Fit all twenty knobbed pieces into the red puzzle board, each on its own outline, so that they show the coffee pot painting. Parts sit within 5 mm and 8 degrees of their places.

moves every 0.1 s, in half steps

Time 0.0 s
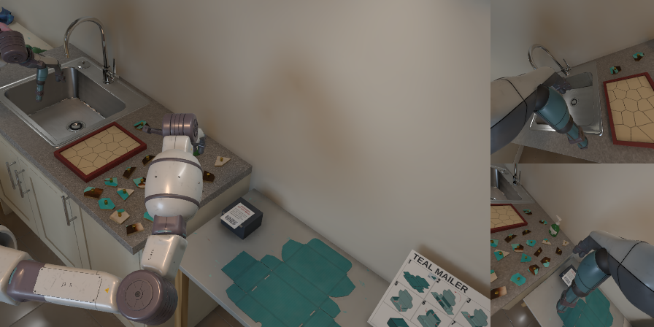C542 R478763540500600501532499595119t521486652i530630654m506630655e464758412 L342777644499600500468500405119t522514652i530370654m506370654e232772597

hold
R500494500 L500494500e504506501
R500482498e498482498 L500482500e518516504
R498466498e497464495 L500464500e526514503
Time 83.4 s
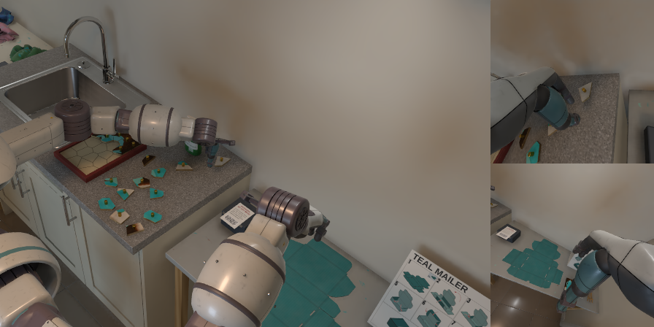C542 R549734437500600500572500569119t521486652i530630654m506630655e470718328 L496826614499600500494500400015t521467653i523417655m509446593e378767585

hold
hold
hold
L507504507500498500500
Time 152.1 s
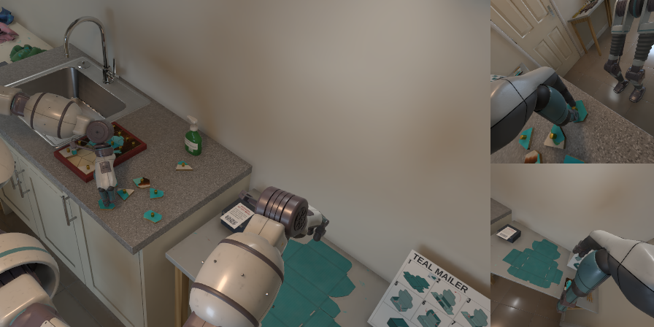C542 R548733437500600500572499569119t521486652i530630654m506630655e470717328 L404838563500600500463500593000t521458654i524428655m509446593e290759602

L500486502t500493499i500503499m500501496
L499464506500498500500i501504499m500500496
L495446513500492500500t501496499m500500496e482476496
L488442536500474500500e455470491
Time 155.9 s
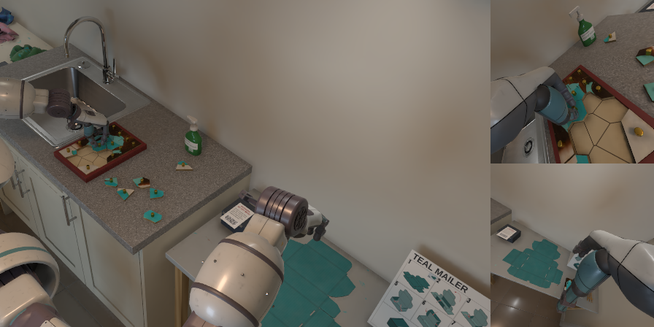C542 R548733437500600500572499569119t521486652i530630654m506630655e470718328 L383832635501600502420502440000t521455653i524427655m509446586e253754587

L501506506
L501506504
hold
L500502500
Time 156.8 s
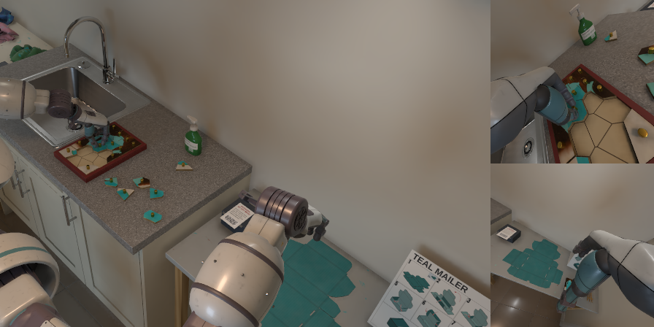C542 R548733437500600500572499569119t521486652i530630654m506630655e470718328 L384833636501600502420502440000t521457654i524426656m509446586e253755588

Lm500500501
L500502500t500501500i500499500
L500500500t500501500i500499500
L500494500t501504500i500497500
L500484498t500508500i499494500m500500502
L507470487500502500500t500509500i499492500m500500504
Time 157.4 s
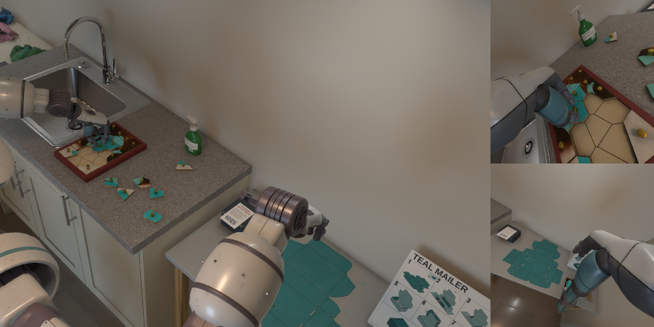C542 R548733437500600500572499569119t521486652i530630654m506630655e470718328 L384831636501600501420502440008t521462654i524422656m509446588e253754587

L513462474500504500500m500500503
L523470450500506500500t500503500m500500503
L531486429500508502500i499500499m500500503
L537498420498510502500
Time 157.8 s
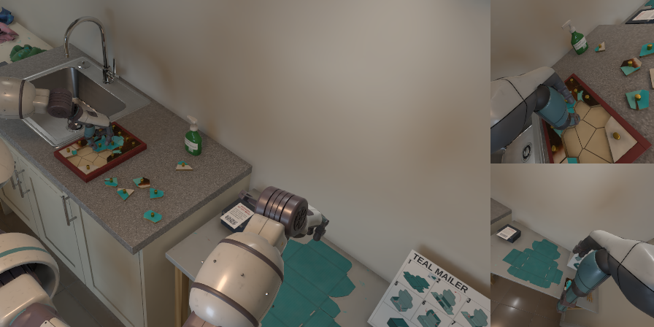C542 R548733437500600500572499569119t521486652i530630654m506630655e470717328 L389826624501600502417502444014t521466654i523418655m509446592e253754588

L537500418498510502500e520492512
L537500420498510502500
L537498420498508500500
L537502418498508500500
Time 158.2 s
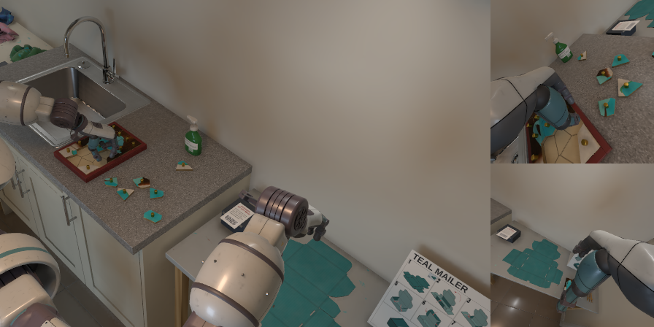C542 R548733437500600500572499569119t521486652i530630654m506630655e470718329 L396826607501600501414501450014t521467654i523418655m509446593e258753590

L535508419498510502500
L531518431498508502500
L526528444498506500500
L516532464500504500500
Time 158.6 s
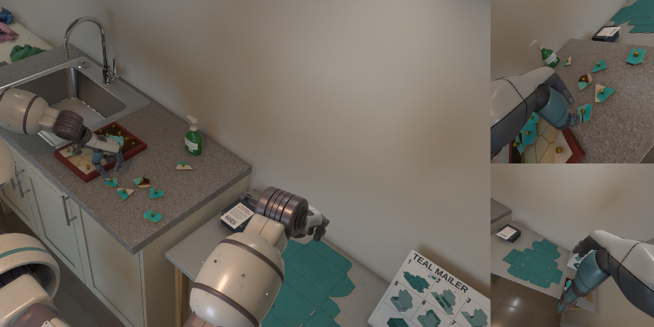C542 R548733437500600500572499569119t521486652i530630654m506630655e470718329 L402830593500600500411500454014t521467654i523418655m509446593e265754594

L506528483
L501518496
L500510498498502500500
L500504500
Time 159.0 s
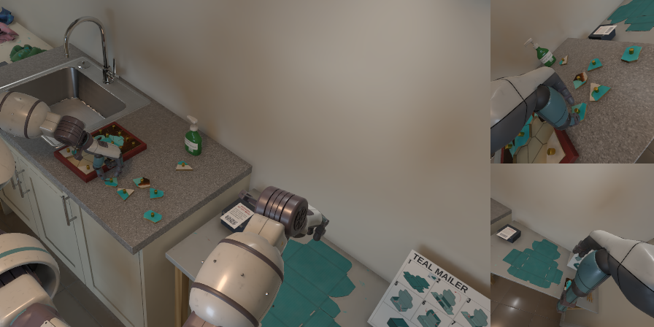C542 R548733437501600500572499569119t521486652i530630654m506630655e470718329 L403833592500600500411499455014t521467654i523418655m509446593e266756594

L500502500500500500500
hold
hold
hold
L500506502t500495499i500503500
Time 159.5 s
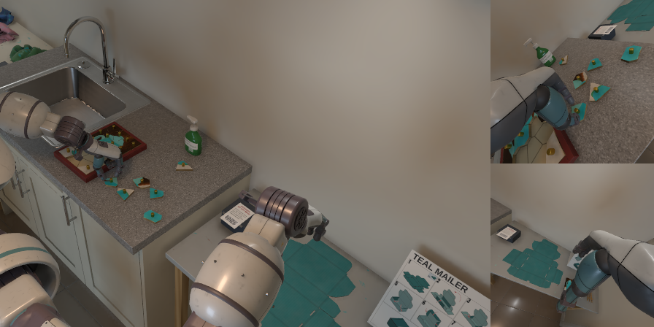C542 R548733437500600500572499569119t521486652i530630654m506630655e470718329 L403834592500600500411500455014t521467654i523418655m509446593e266756594

L500514502t500494499i500504500
L500518502t500494500
L500518500i500504500e506498501
L500514500t500497500i500504500
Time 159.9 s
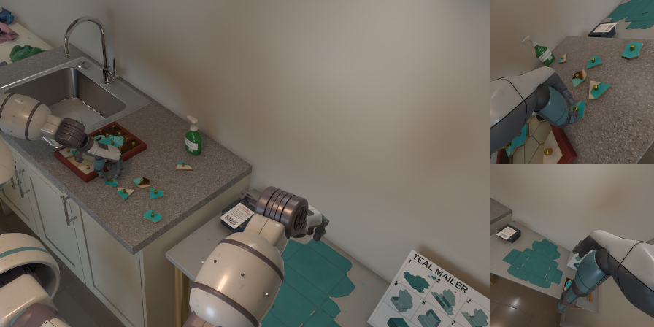C542 R548733437500600500572499569119t521486652i530630654m506630655e470718328 L403837592500600500411499455006t521460653i523422655m509446593e267756594

L500508498t500496500i500504500
L500508500t500496500i500505500
L500502500t500496500i500504500
Lt500496500i501505500
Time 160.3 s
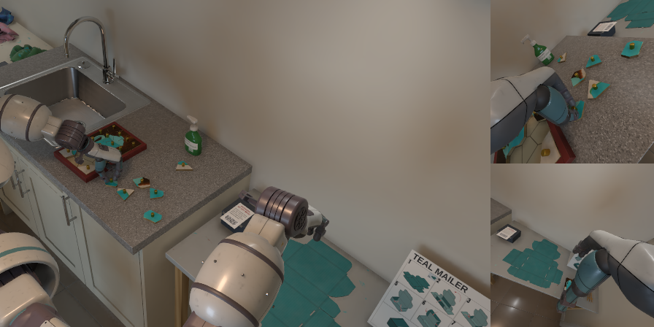C542 R548733437500600500572499569119t521486652i530630654m506630655e470717328 L403838592500600500411500455000t521457653i524427655m509446593e267756595

Lt500499500i500501500
Lt501497499i501504499m500500498
L500502500m500500496
L500494500t500495499i501506499
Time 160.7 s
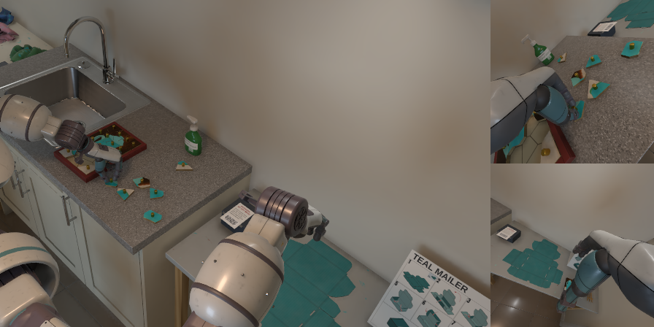C542 R548733437500600500572499569119t521486652i530630654m506630655e470717328 L403838592500600500411500455000t522456653i524427655m509446590e267756595

L500484500m500500496
L499462504500506500500m500500497
L496448507500516500500m500500497
L494448517500532500500
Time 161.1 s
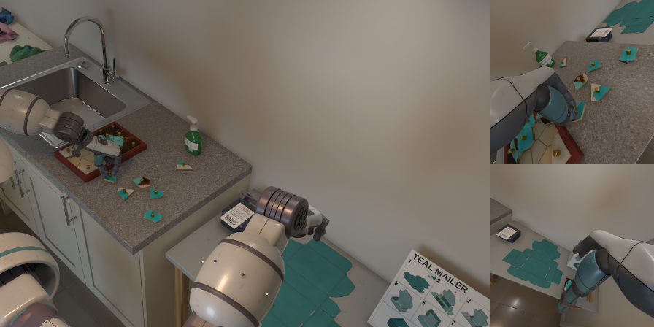C542 R548733437500600500572499569119t521486652i530630654m506630655e470717328 L402830593500600500407500462000t521456654i524428656m509446586e265754594

L491458525500546500500
L492472531498554500500
L491486533498558500500
L491498533500558500500
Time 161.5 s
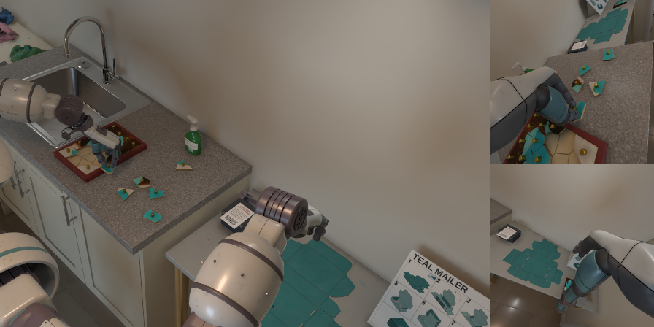C542 R548733437500600500572499569119t521486652i530630654m506630655e470717328 L400825599499600500400499501000t521456654i524428656m509446586e262753592

L491500533500558500500e520494510
L491500533498560502500e530504514
L489498534498564500500e536518516
L489500534500568500500
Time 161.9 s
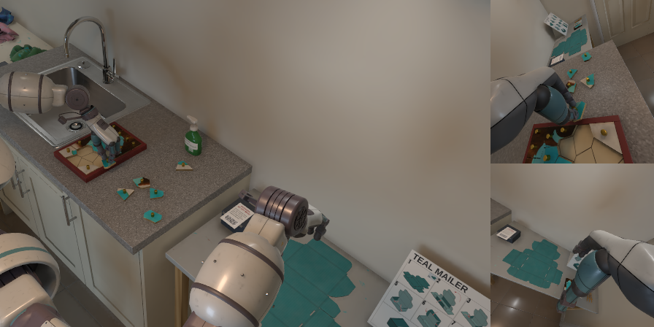C542 R548733437501600501572499569119t521486652i530630654m506630655e470718328 L398824606500600500410500544000t521456654i524428656m509446586e267754595

L486506536500570502500t502495498
L488502536500572502500
L488502536500572502500
L489502534500572502500e579502524
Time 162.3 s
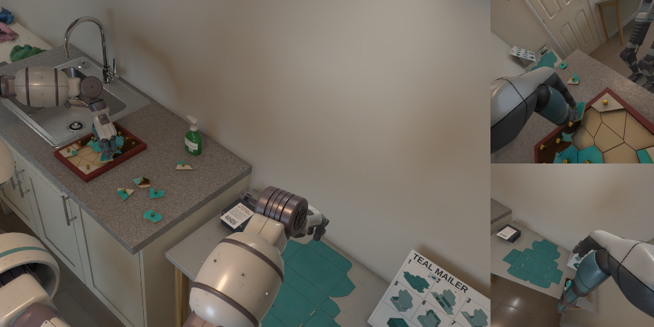C542 R548733437501600500572499569119t521486652i530630654m506630655e470718328 L396825613501600500444501583000t521456653i524428656m509446586e279757599

L489502534501570504500e581498523
L488500536501570504500e580498519
L486504536501572504500e580496517
L488504536502572502500e579488514
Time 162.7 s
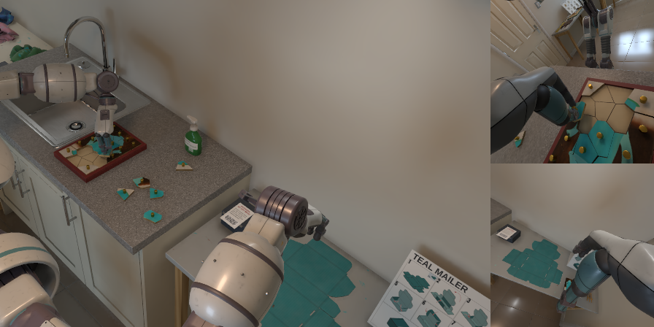C542 R548733437501600500572499569119t521486652i530630654m506630655e470717328 L393825621501600499492501600000t522456653i524428656m509446586e294756602

L489510532503564505500e567492510
L490510527503552505500e556496507
L492518519503536505500
L494520511502522502500
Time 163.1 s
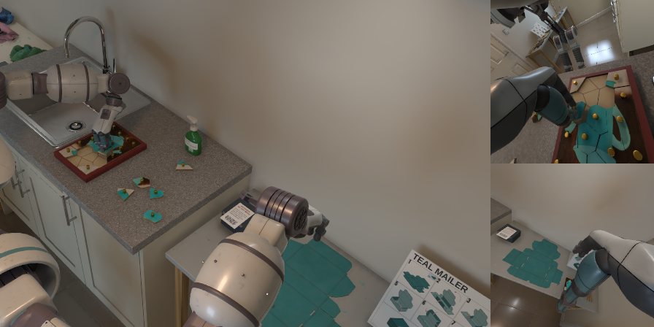C542 R548733437500600500572499569119t521486652i530630654m506630655e470718329 L392827625500600500525500597000t522456653i524428656m509446586e305756604

L497518505502512502500
L497512504
hold
hold
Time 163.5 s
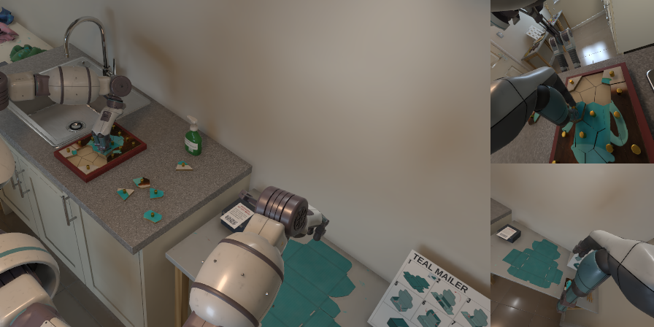C542 R548733437500600500572499569119t521486652i530630654m506630655e470718329 L391829626499600500529500596000t522456653i524428656m509446586e306757604

hold
hold
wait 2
L502502500497498504500
L502502500493496505500
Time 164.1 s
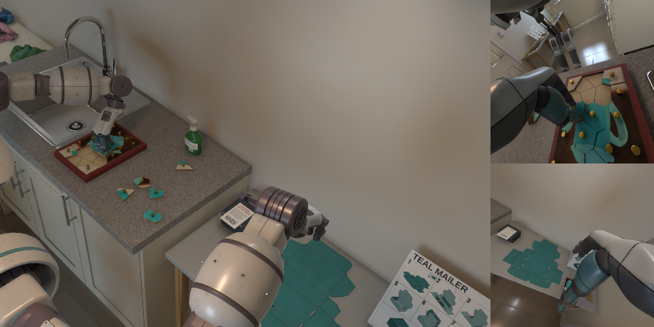C542 R548733437500600500572499569119t521486652i530630654m506630655e470718329 L391830626498600499528502596000t522456653i524428656m509446586e307757604

L504502501493494507500
L502502500493494505500
L500504500
L500506500
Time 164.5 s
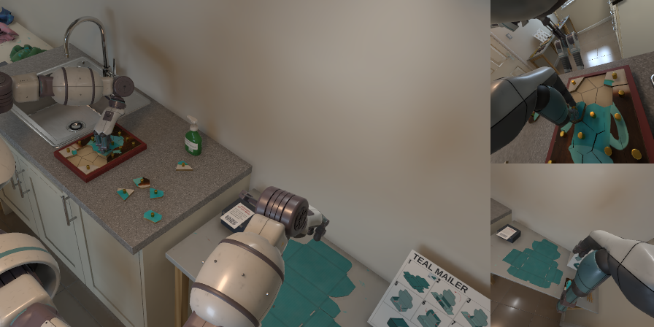C542 R548733437500600500572499569119t521486652i530630654m506630655e470718329 L392830626495600495525506597000t522456653i524428656m509446586e310758604

L500508500
L500510500
L502510502
L503508505
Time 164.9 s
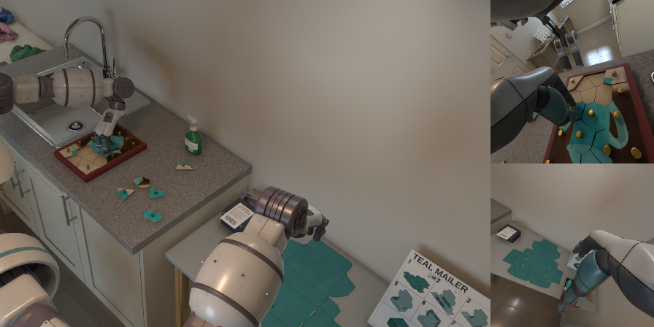C542 R548733437500600500572499569119t521486652i530630654m506630655e470718328 L392832626495600495525506597000t522456653i524428656m509446586e310759604

hold
L502504500
hold
hold
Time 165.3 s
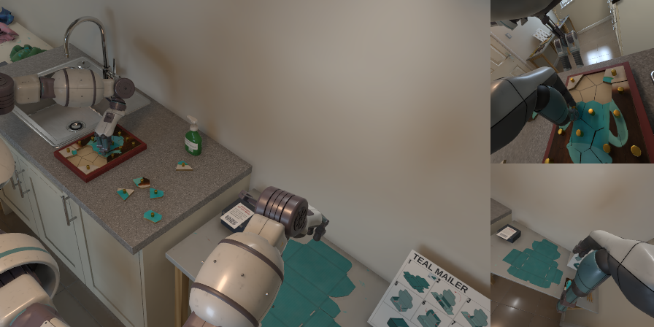C542 R548733437500600500572499569119t521486652i530630654m506630655e470718329 L392832627495600495525506597000t522456653i524428656m509446586e311759604

hold
Lt500496499
Lt500498500i500502499
Lt500501500i500499500
hold
Lt500501500i500499500
Lt500502500i500499500
L500496502t500503500i500498500
L502486500t500508500i499494500m500500501
L515472499500494500500t500510500i499492499m500500504
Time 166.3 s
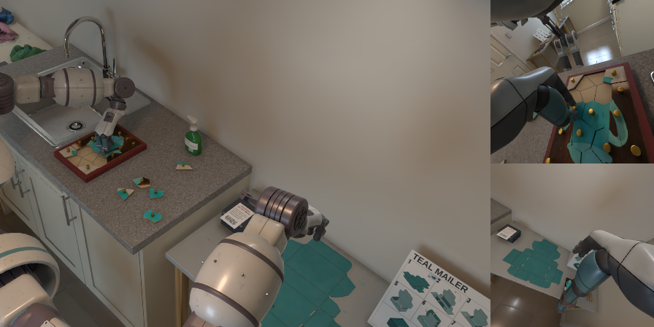C542 R548733437500600500572499569119t521486652i530630654m506630655e470718328 L392831627495600495525506597004t522460653i524424656m509446586e311759604

L531464498500486500500i499493499m500500503e514482501
L562472496502470500500t500503500m500500503e529486500
L589488494502456498500m500500503e539498500
L604498491502448498500t500499500e545506501
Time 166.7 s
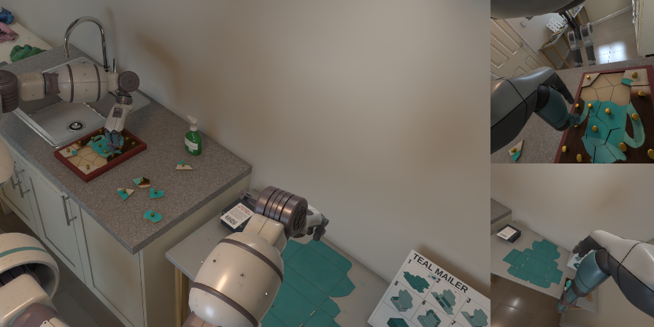C542 R547733436501600500572499569119t521486652i530630654m506630655e470717328 L404826626497600495505505600015t521467653i523418655m509446590e316757604

L606502493502446498500m499500503e543506501
L606500493502448498500e539504498
L606498493505448497500e533502497
L606500491505446497500e531502496
